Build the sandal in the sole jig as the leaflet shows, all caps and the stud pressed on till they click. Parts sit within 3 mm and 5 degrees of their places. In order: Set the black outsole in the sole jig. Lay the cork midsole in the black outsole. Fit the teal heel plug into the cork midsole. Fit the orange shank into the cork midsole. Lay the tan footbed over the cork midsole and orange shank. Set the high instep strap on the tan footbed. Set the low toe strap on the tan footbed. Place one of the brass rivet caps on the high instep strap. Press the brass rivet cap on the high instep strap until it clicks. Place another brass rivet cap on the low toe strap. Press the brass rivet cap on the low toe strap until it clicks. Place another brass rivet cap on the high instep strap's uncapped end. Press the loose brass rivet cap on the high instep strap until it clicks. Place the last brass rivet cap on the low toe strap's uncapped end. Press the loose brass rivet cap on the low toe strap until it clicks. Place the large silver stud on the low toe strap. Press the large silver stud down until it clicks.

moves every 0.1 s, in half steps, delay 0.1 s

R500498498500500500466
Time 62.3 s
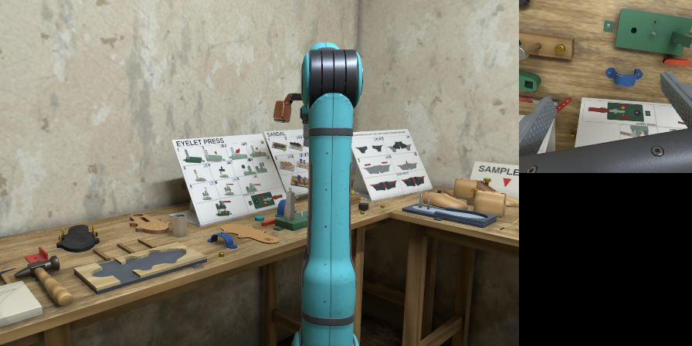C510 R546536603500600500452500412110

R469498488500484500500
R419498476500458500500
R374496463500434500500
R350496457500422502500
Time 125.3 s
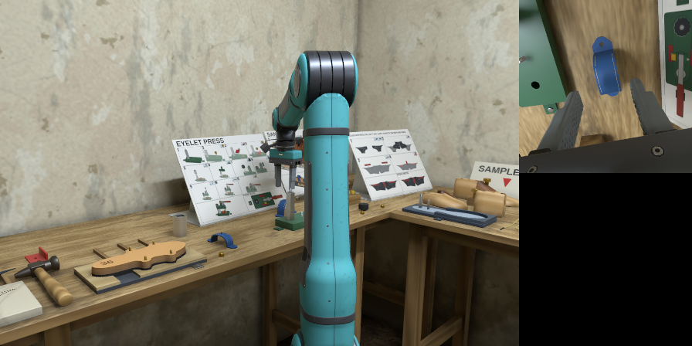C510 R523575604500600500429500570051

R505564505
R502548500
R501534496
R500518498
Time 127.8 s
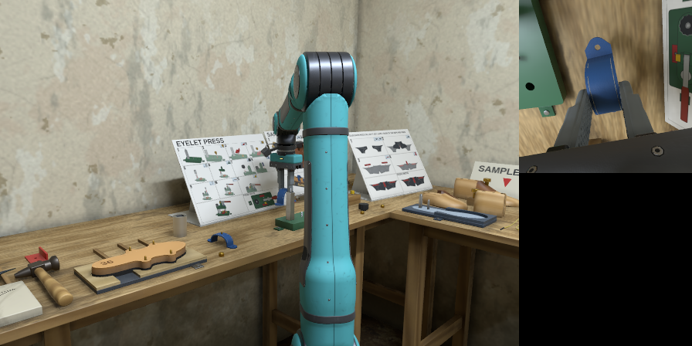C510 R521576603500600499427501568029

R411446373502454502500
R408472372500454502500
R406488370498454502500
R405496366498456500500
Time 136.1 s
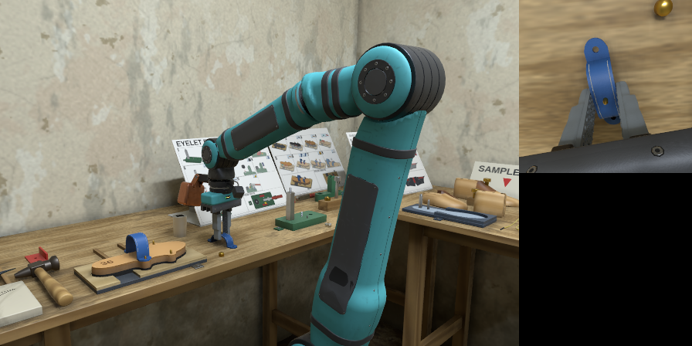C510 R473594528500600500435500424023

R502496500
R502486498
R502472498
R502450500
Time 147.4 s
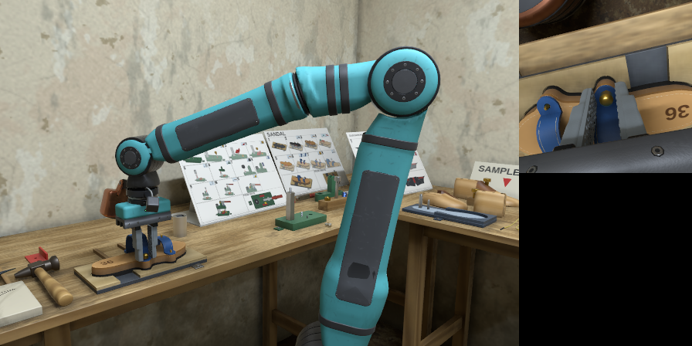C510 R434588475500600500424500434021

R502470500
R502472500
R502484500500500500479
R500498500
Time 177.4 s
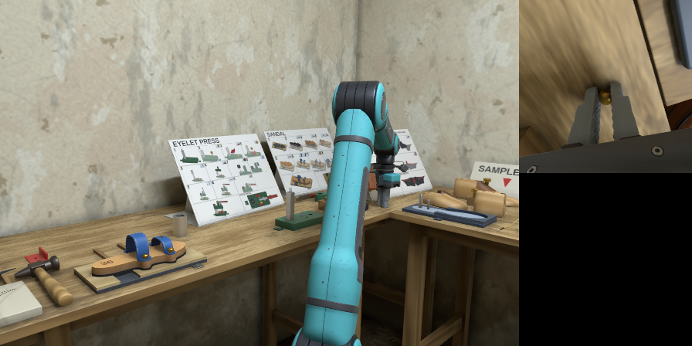C510 R616598629500600500552500415013

R500484498
R500470498
R502450498
R502438498
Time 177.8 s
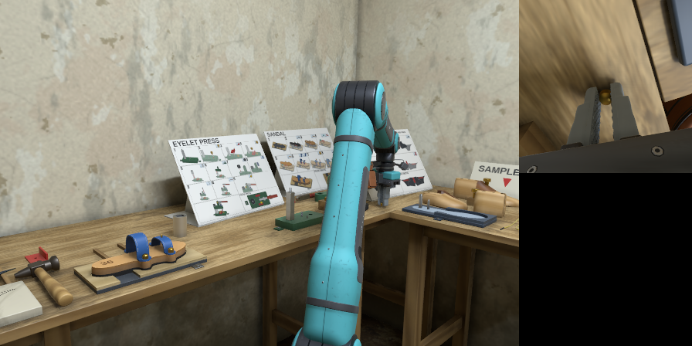C510 R616595630500600500552500415013

R502448498
hold
hold
hold
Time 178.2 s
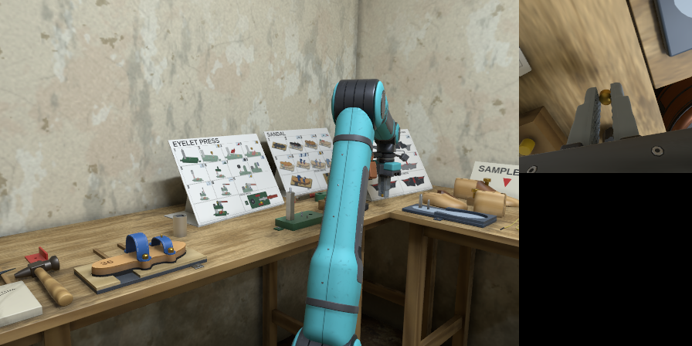C510 R616588630500600500552500415013

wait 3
R499496496
hold
hold
R502496498
hold
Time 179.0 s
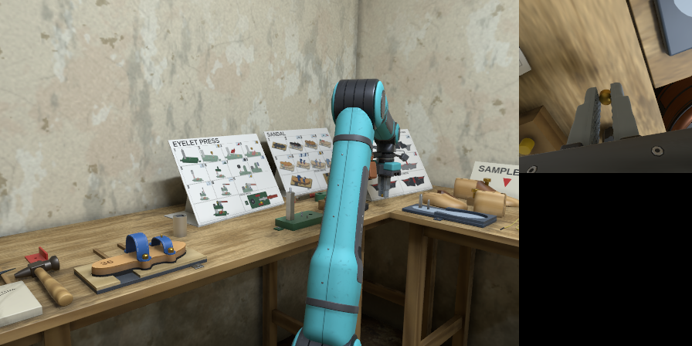C510 R616588629500600500552500415013

hold
R485464458
R470436414
R453426373
R444448358
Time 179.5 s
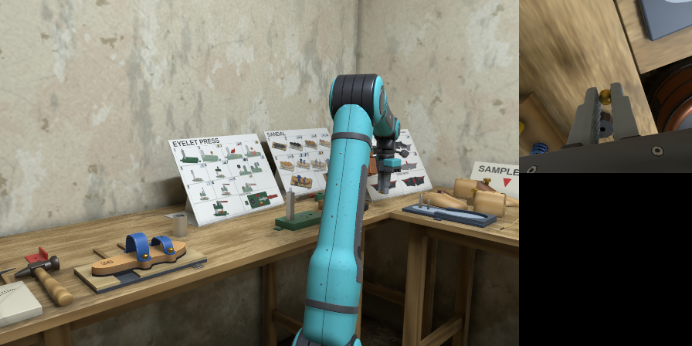C510 R613581621500600501552500415013

R426478366498500500500
R405492377
R382496394
R370498406
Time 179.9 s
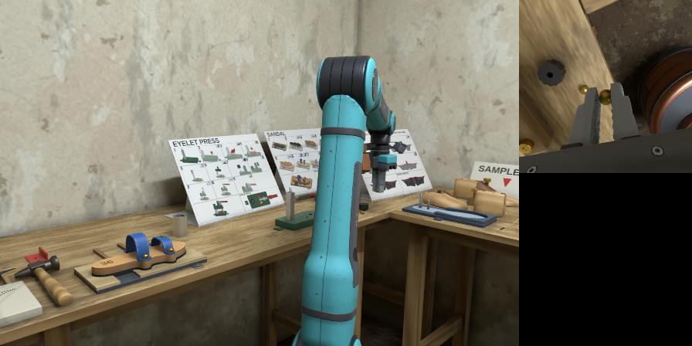C510 R600577598501600501552500415013

R364498414
R363498418
R361498418
R361498418
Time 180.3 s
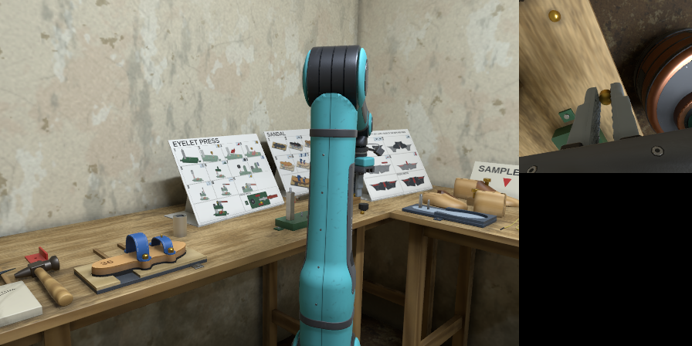C510 R576577583501600500552500415013

R359498419
R361496418
R361496418
R360496416
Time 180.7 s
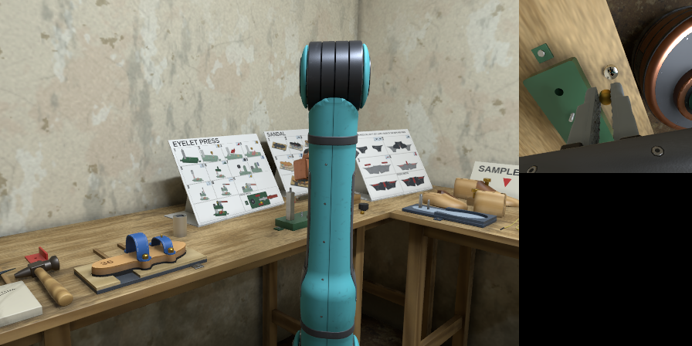C510 R552577569501600500552500415013

R360498416
R358498417
R359498419498498502500
R359496419498492502500
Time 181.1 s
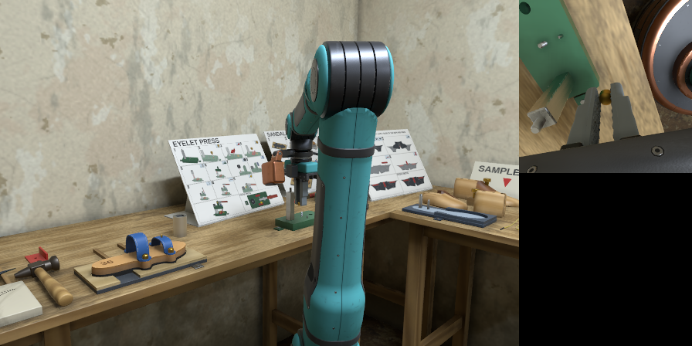C510 R528577555501600500552500415013

R363498420498472502500
R365496422501452504500
R366498423499434504500
R366496423498430502500
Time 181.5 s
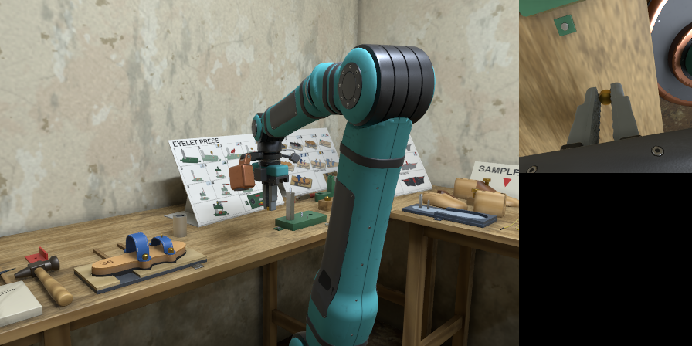C510 R504577541501600501567500425013

R364496424498428502500
R366496423498428502500
R366498423498426502500
R366498423498426502500
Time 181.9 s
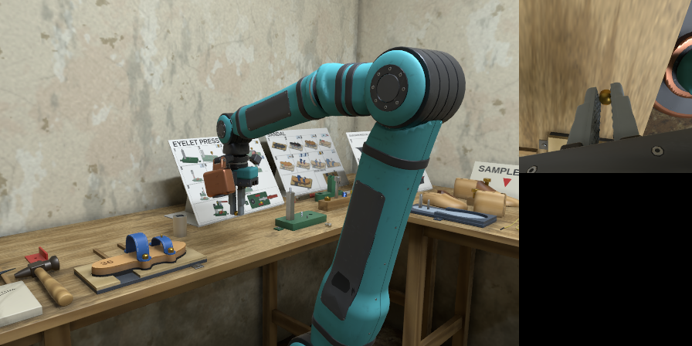C510 R481577527501600501592500460013

R363498422498426502500
R361496420498426502500
R359496419498424500500
R357496419498424500500
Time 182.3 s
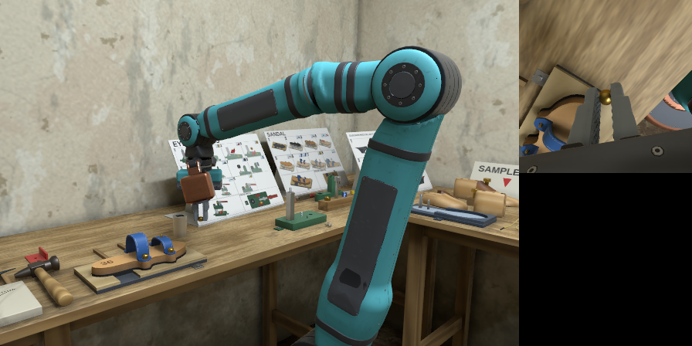C510 R458577513501600501600499503013

R371498427498432500500
R394498440498444502500
R417496452498456502500
R426496458498460502500
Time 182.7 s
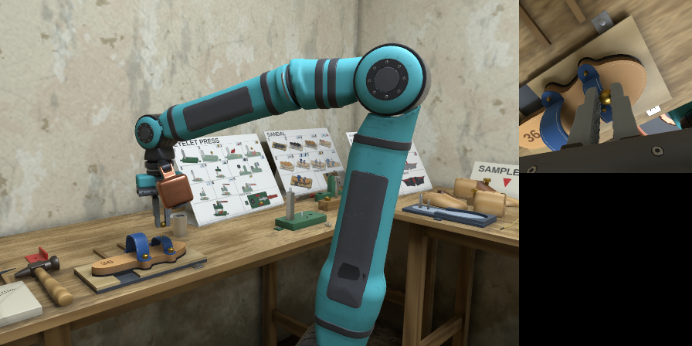C510 R437577501501600501591499541013

R426498458498462500500
R424498456498462500500
R437498464498468500500
R461498477
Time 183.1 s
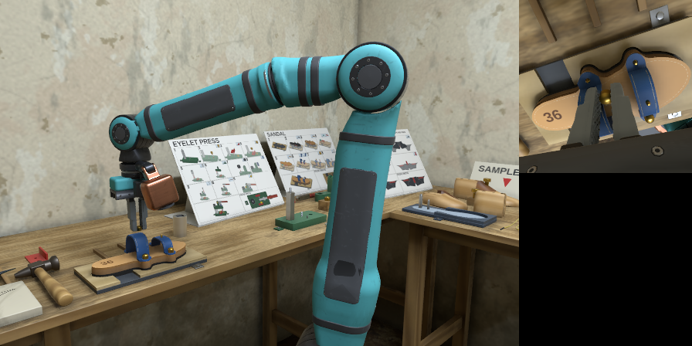C510 R424577494501600500580499561013

R486498491500492502500
hold
hold
hold
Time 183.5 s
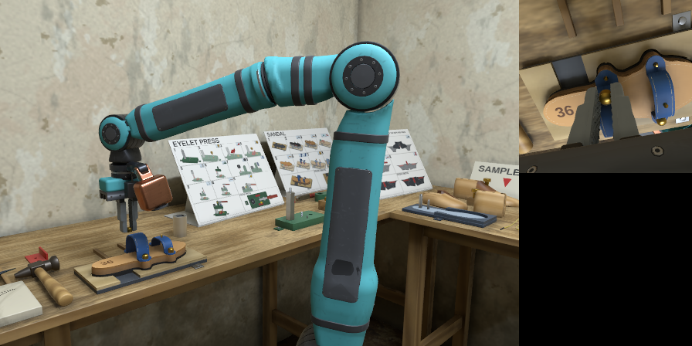C510 R420577492500600500576500565013

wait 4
R502516500
R502532500
R502542500
R502538500
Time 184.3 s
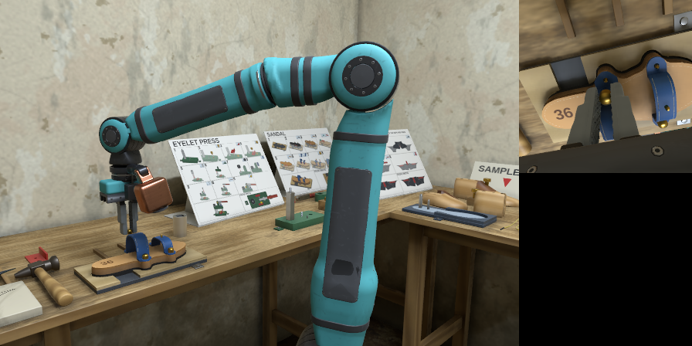C510 R420580492500600500576500565013

R502528500
R502520500
R502516500
R502512500
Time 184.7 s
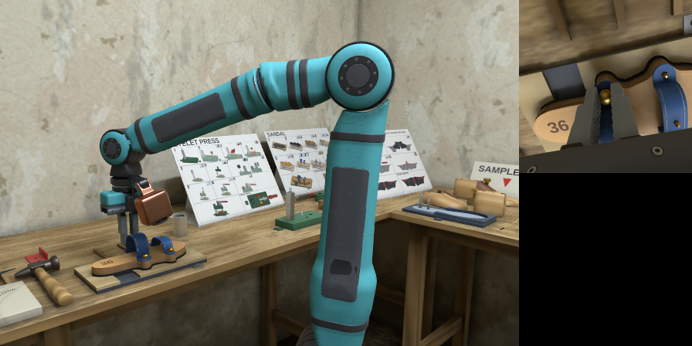C510 R420586492500600500576500565013

R502510500
R502506500
hold
hold
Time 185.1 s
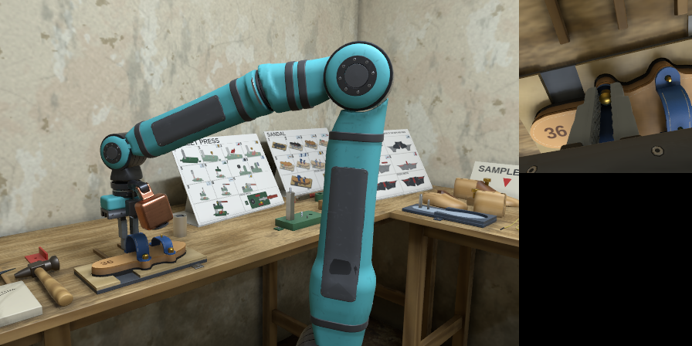C510 R420588492500600500576500565013

R502500500500500500510
R502500500500500500508
hold
hold
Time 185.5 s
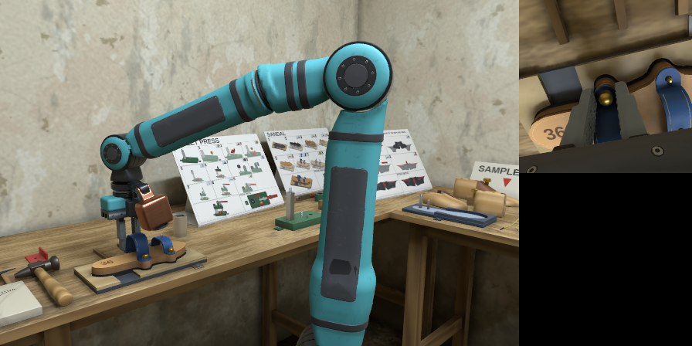C510 R420588492500600500576500565021

R502494500
R502482500
R502470500
R502472500
R502484500500500500479
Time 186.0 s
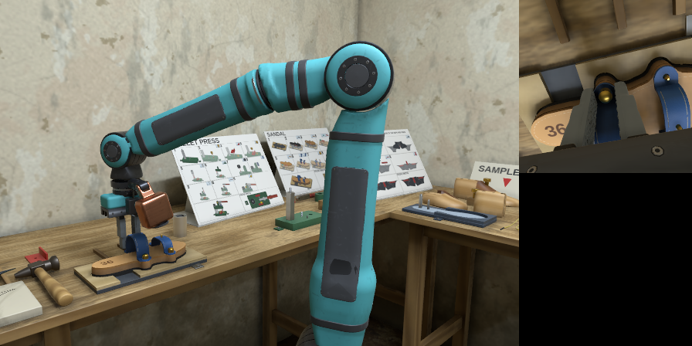C510 R420586492500600500576500565021

R502498500
R500506500
R502516500
R502524500
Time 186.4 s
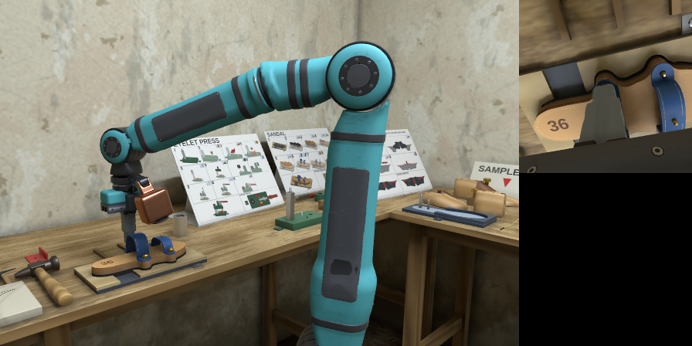C510 R420585492500600500576500565000

R502526498
R502532500
R502534500
hold
hold
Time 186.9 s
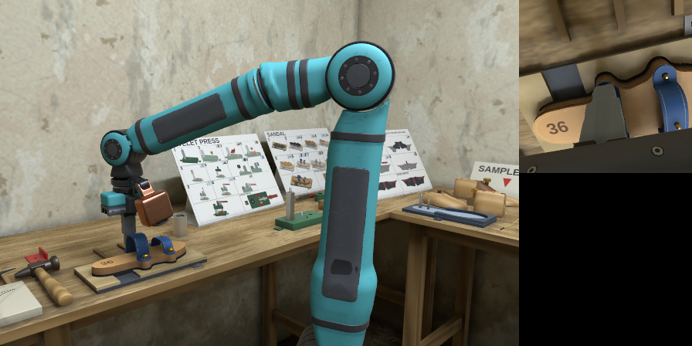C510 R420586492499600500576500565000

R502514500
R504492499
R511464504500506500500
R525440511500516500500
R545442521500524500500
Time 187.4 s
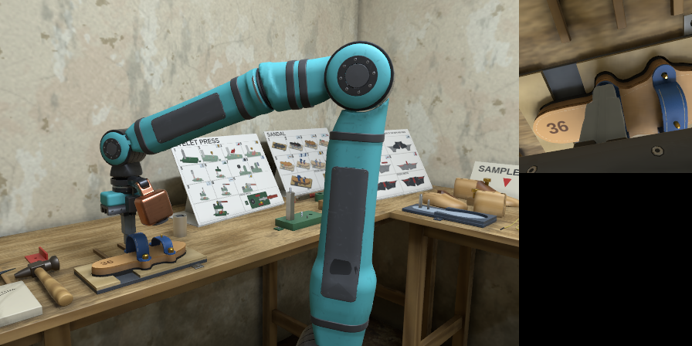C510 R421583492500600500577500564000

R559468531500528500532
R566490535500530500500
R574496540500534500500
R594498550502542500500
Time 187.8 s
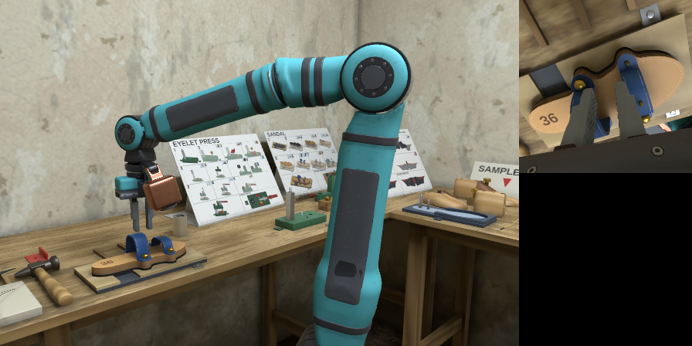C510 R429578497500600499585500552032

R617498562502552500500
R635498570502560500500
R640498573500564500500
R640498575500564500500
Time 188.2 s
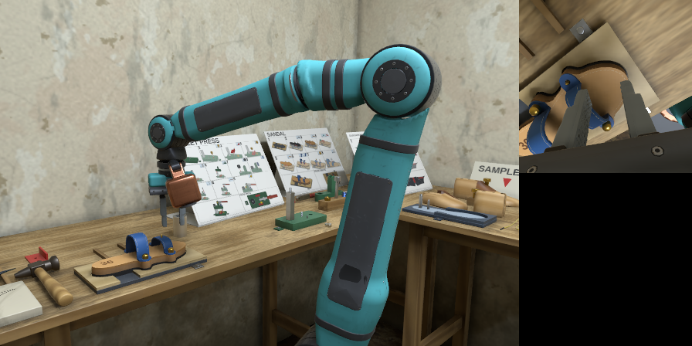C510 R447578507500600500597501526032

R638498576502564498500
R638498576502562498500
R636498574502562498500
R635498572502560498500
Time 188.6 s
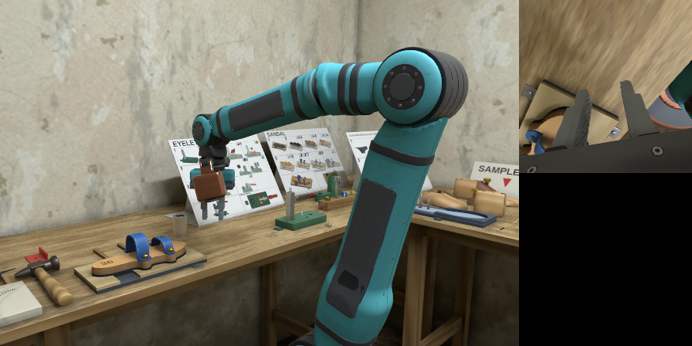C510 R471578520499600499599501487032

R633498571502560498500
R633498573502558498500
R633498573502554498500
R636498574502540498500
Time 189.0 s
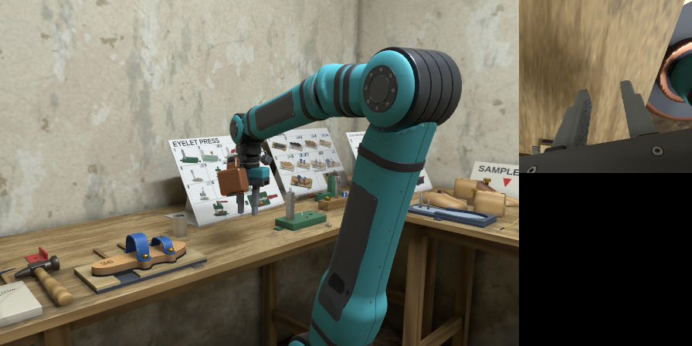C510 R494577533499600499588501453032

R638498576502522498500
R640498577
R642500577
R642500575
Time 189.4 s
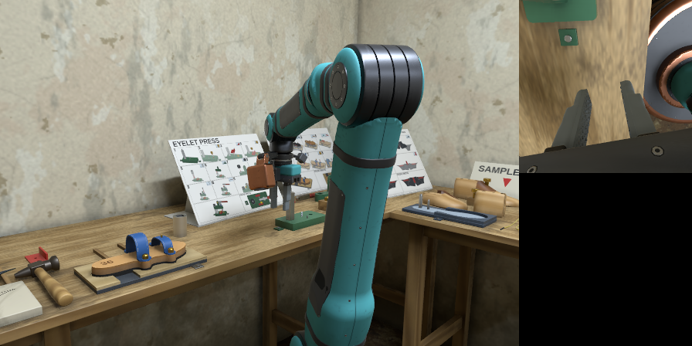C510 R517577546499600499578501438032

R642498575
R642498577
R642498577
R640500577
